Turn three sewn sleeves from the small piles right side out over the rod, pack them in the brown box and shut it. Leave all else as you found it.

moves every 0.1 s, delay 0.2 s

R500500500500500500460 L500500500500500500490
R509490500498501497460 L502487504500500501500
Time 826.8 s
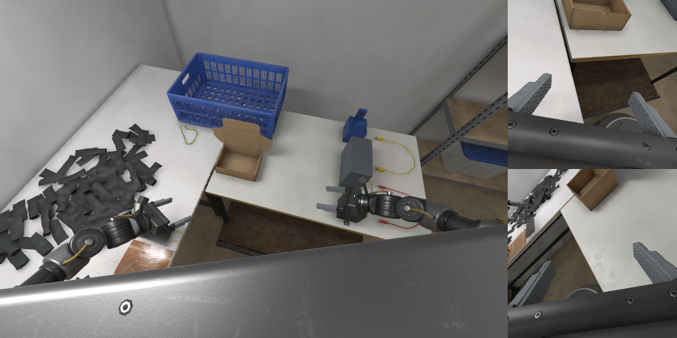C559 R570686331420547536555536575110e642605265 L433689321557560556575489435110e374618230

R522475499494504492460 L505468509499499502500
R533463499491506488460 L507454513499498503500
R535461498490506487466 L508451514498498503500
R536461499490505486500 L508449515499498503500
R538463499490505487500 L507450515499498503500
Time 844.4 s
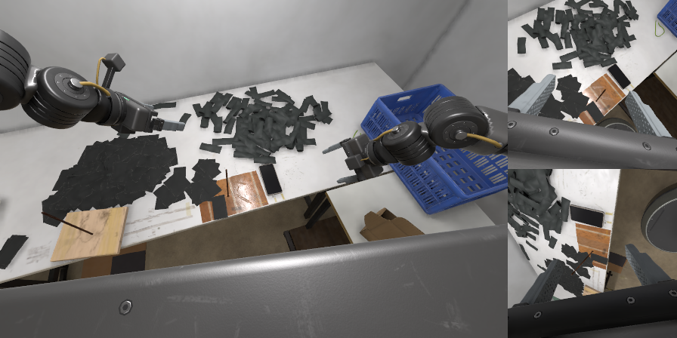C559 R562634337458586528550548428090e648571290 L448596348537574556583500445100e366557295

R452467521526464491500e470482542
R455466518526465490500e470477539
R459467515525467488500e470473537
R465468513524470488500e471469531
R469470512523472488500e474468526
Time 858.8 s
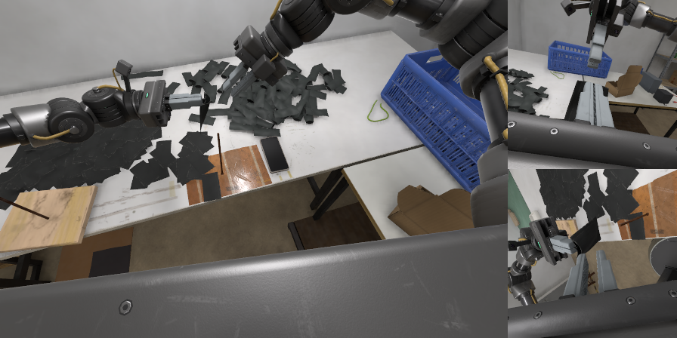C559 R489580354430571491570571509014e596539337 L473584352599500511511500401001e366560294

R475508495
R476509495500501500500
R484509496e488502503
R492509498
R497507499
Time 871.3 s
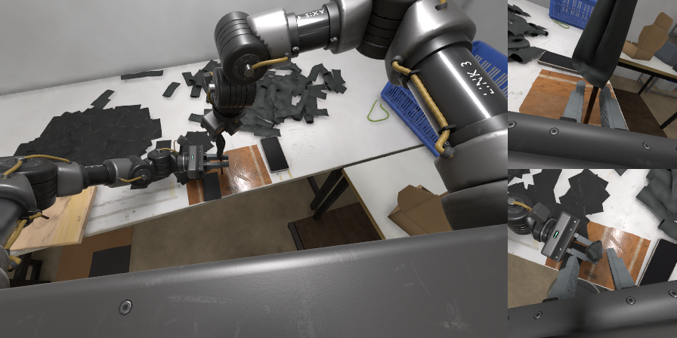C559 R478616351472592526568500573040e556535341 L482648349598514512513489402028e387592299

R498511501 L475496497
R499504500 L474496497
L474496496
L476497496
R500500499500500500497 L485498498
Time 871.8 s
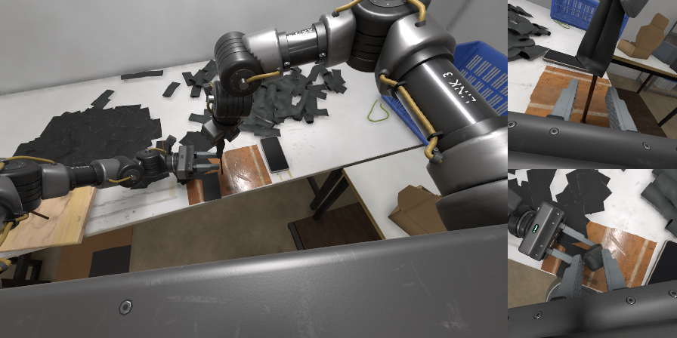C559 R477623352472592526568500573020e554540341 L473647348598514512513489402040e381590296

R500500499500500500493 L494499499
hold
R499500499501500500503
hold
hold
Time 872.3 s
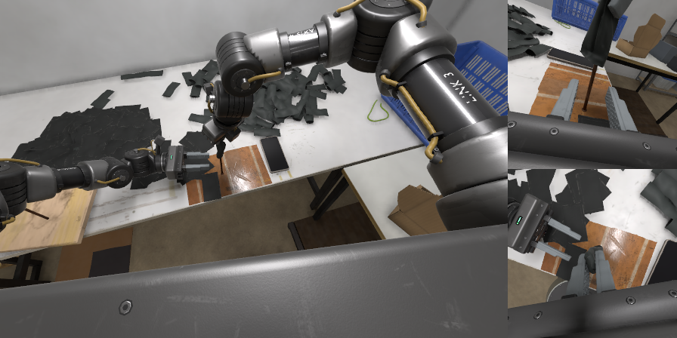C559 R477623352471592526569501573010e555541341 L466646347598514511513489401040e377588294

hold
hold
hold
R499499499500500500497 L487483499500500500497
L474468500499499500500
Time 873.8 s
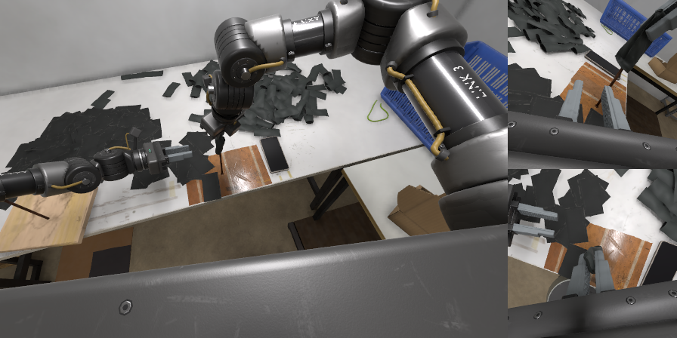C559 R477616353471592526568500573009e555536341 L451638353586528543550473418027e362576283

R506458506 L487505508491483504500
R510460506 L486505508491482504497
R523475506500501500500 L486504507491482504500
R537489506 L486504507491483504497e499492503
R549501507501502500500e547500500 L486504508491483504500
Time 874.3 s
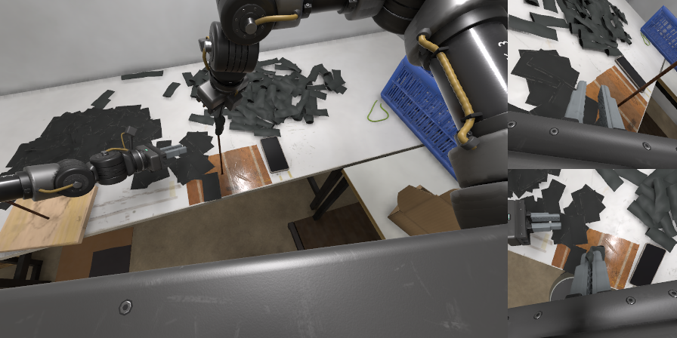C559 R480597355471592526568500573003e560523339 L444640358566542562575466443018e360575280

R555505507e553503498 L487504508491483504497
R556508506501501501500e555506495 L487505507491483504500
R555508505500501501500 L486504506491482504500
R553507504500502500500 L485505506490482504500
R554507503500502500500 L485504506490483504500
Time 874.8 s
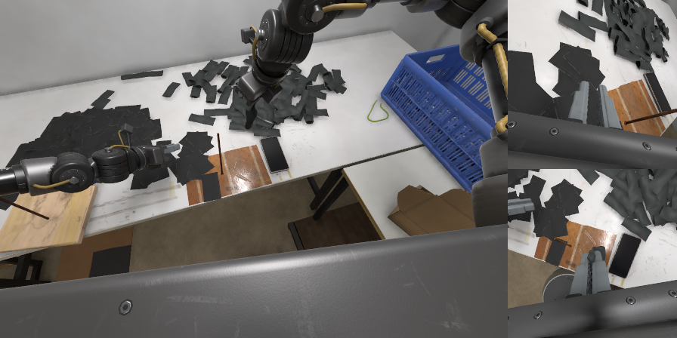C559 R504596358471591528570500572003e583523337 L436643361543557570590464474012e360571282

R555508502 L485504506490483505500
R554508500501501500500 L486504505491483505500
R553507496501501500500 L486505505491483504500
R553506494500502501500e549508471 L485505505491482504500
R552506491 L485504504490482504500
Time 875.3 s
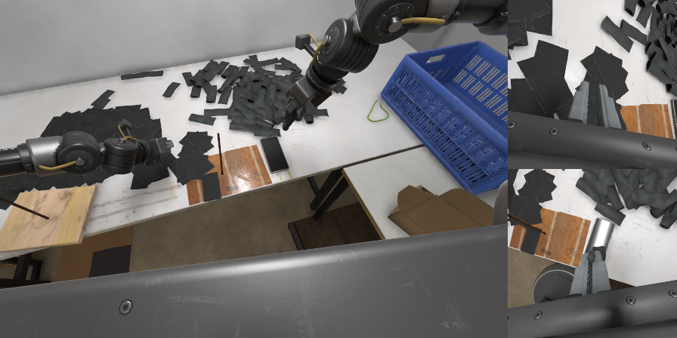C559 R532600359471591530572500570003e611528329 L429645364516571569595470509012e364567290

R552506489501501500500 L486504504490483504500
R552507486501501500500 L485504504490483505500
R551507484 L485504504490482505500
R551506482500501500500 L486503503490482505500
R551506480500502500500 L486503502490482504500e530494524
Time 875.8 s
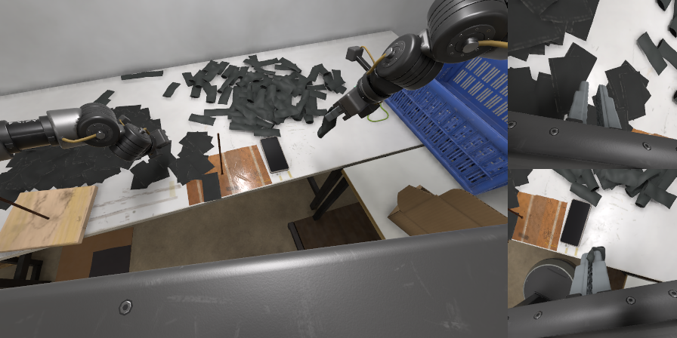C559 R559603354471590532573500568003e635534312 L421647367491581558589480541012e374564301

R551506478 L486504502490482504500
R551506479500501501500 L487504501490483504500e528495520
R551507479500501501500 L492503500493489503500e520495514
R551507479501501500500 L497500500
R550506478501501500500
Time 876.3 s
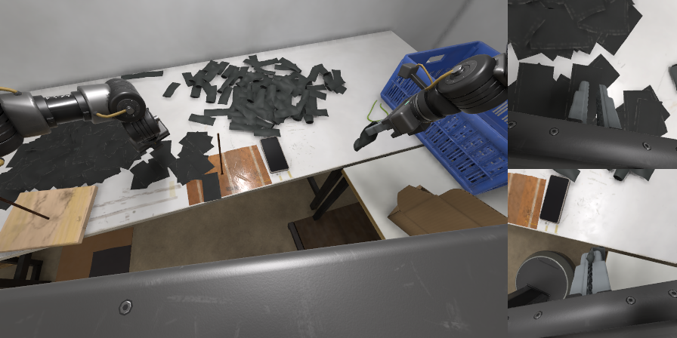C559 R585606344471590533575500566003e654542285 L414649368470588538572495569012e388562313

R548507478
R548510478500501500500
R548514477500501500500e504514452
R546518476e501515454
R542518476e499514460
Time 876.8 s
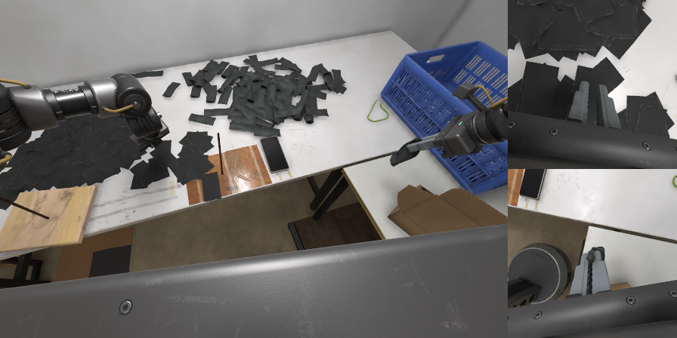C559 R611610333470589534576500565003e662550256 L413649369468588534570498572012e391561314

R527512484
hold
hold
R499500501
hold
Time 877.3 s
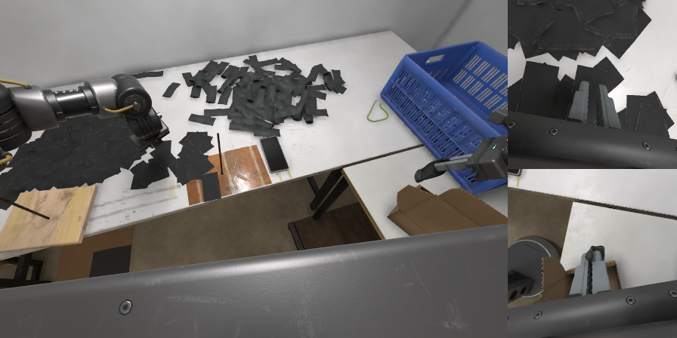C559 R627617324470589535576500565003e661555241 L413649369468588534570498572012e391561315

hold
R513508485504501501500 L494510506
R526517472509501503500 L488522513
R531523466511501504500 L485527514
R527525470510500504500e485518450 L488524513
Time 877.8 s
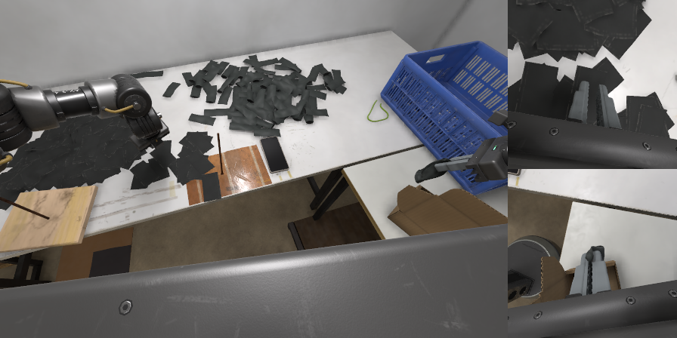C559 R629618322470588536576499565003e661556237 L412651369468588534570498572012e391561314

R518531479507500503500e488518468 L491520509
R510536490504500502500e492516484 L496515505
R505539495502500502500e496514496 L499511502
R504539496502500501500e497514500 L500510501
R506534493503500499500e495514495 L500506499
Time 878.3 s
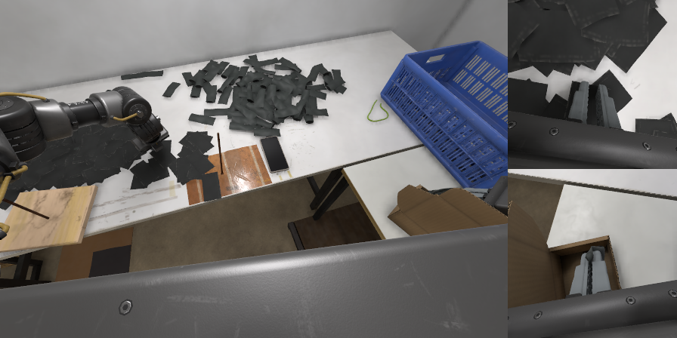C559 R640633309465580548577494564003e655564216 L407662375468588534570498572012e393568314

R509528490504500496500e493513490 L500502499501500500494
R511525488504501495500 L499502499500500499494
R511523488503501495500 L499502500500500499494
R510522489500501496500
R508520491498500497519 L500502500500500500495
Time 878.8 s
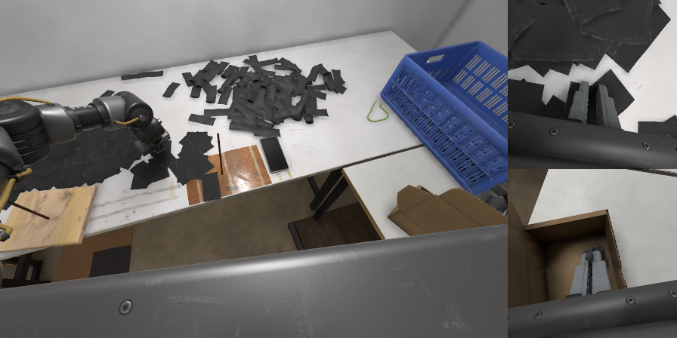C559 R644650305468578553576489564003e652571213 L407664375468588535570497572007e393570314

R505513495
hold
hold
hold
hold
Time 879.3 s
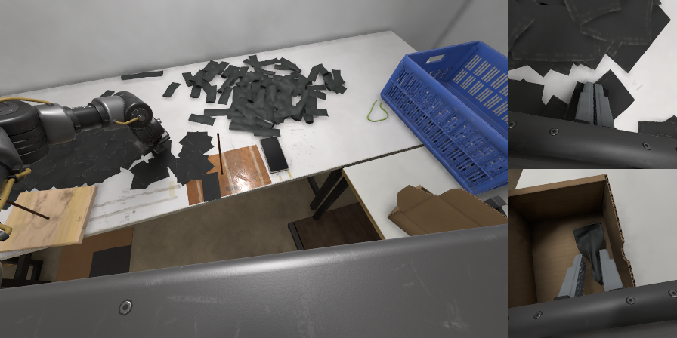C559 R647658301471580552576486563022e651573212 L407664375468588535570497572001e393570314

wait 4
R499499501
hold
hold
hold
R499484498496500501500e503491501 L500489500
R499468495493501503500e506479501 L501476499500501500500
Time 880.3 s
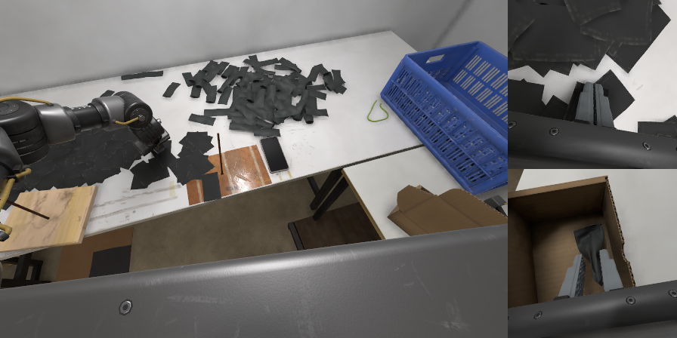C559 R647658302471580552576486563022e652573212 L407664375468588535570497572001e393570314

R497460496491500504500e508475505 L504469499502504499500
R494462498491500504500 L507471497504508498500
R489465508493500502500 L510474496507512498500
R483468519495500500500 L513477496510515497500
R476472530496500499500 L515478495511516497500
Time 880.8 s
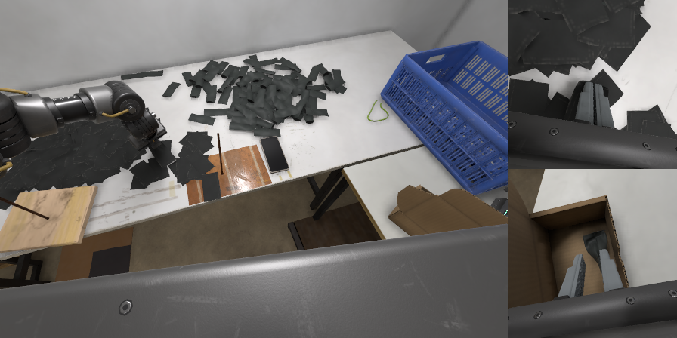C559 R646643300468584544577497564022e654564213 L409653374471587539574494567001e388563312

R471475536497500499500e511494536 L516477495511516497500
R469476539498500499500e510495540 L516477495510517496500
R470477539498500499500e509492545 L516478495510517496500
R469476539498500498500e508487551 L517477494511517496500
R467477539498500498500e505486552 L517477493511517496500
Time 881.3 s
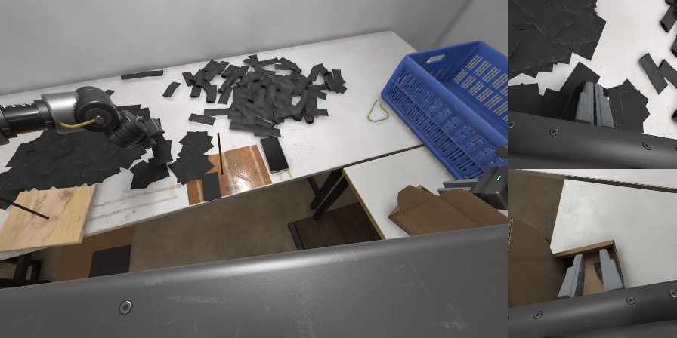C559 R634629315469587538577500564022e660559228 L416641372489580560588480542001e374558302

R465479535 L516477493511517496500
R462480533499499499500 L516476493511517496500
R458483528499499499500 L517476493511517496500
R454486524499499499500 L517476493511517496500e485501477
R451488520 L517477492511517496500
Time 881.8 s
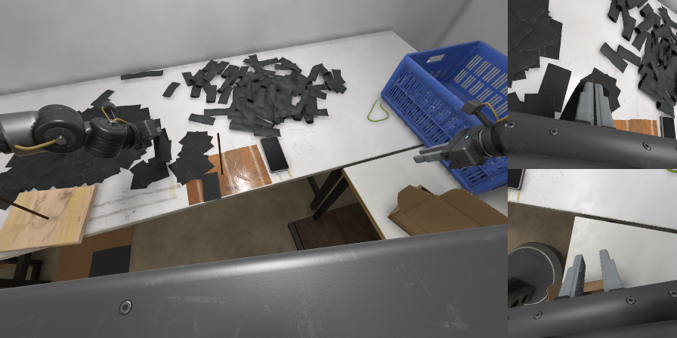C559 R617618334471589535577500564022e662552254 L425629368514567573595469510001e362558289

R449488519500499500500 L517477492511517497500
R448489518500498500500e481480552 L517476491511518497500
R448489517e478481552 L517476491511517496500
R449489518500499500500e474480551 L517476491511517496500
R448490517499498500500e470484551 L517477491511517496500
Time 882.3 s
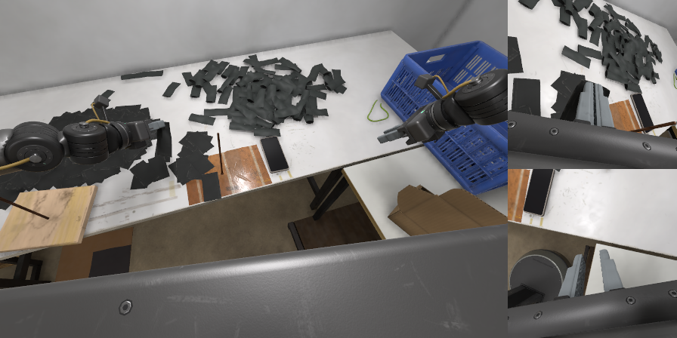C559 R592611345471590533576500565022e656543281 L434617364540551576591466476001e355559278

R448489517e466482549 L516476490511517496500
R448489516 L516476490511517496500
R449488514500499499500 L516477490511517496500
R450487512499499499492 L516478490511517496500
R451487510499499500500 L517480491510517497500
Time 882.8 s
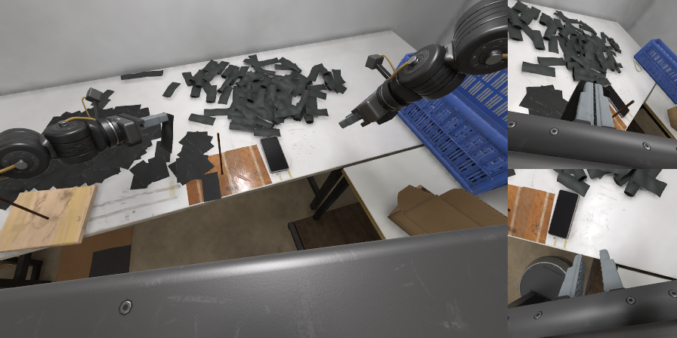C559 R565606354471590532574500567022e640534307 L442604359565534569576468444001e352559273

R452487508498500501500 L517481492510517497500
R456488505494503505500 L519481492511517497500
R460488502489506509500e474493515 L521482492511516496500
R462488499487508511500 L525482493511517496500
R463488498486508511500 L528483495510517497500
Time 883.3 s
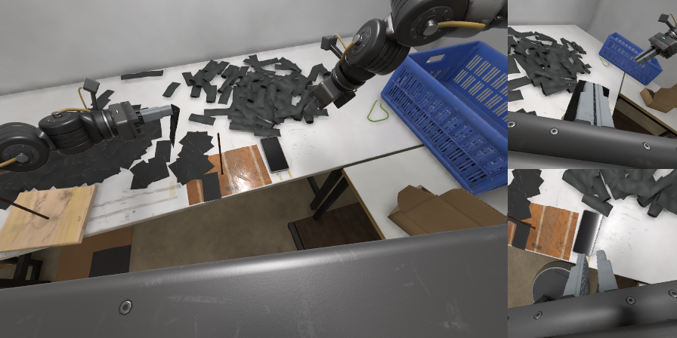C559 R540599359470591528575504566014e619527324 L451594354584518551554477419001e353559274

R464489497486508510500 L529486497510517497500e515501526
R464487497487508510500 L530489499510516496500e518501529
R463486496487508511500 L530491499511516496500e521504530
R464486495486508511500 L528492499510515497500
R463486494486508511500 L518495499507510498500
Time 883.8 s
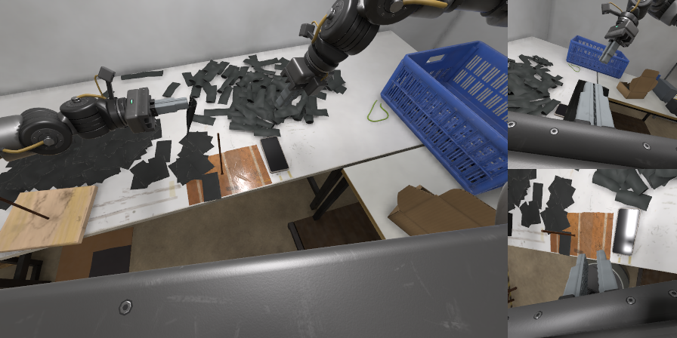C559 R521593359456589511580533550014e609526330 L465586352597505526526491404001e360560285

R464486494486509510500 L507498500
R463485493486509510500 L500500499500501500500
R462484493486508511500
R463485494487508511500
R467486496487508510500e487510506
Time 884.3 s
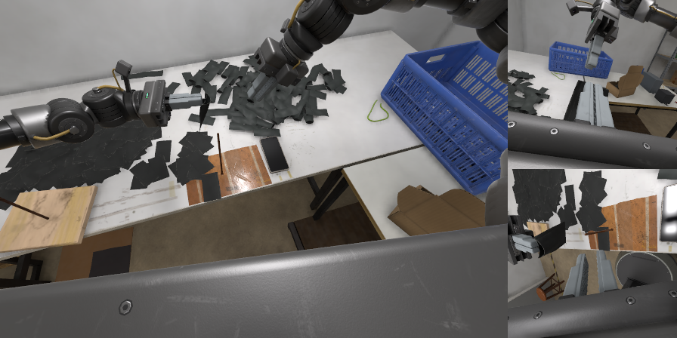C559 R502586356441581498577557526014e601530334 L473584352599500511511500401001e366562293

R480491497492505506500
R492496498497502503500 L500499500
hold
hold
hold
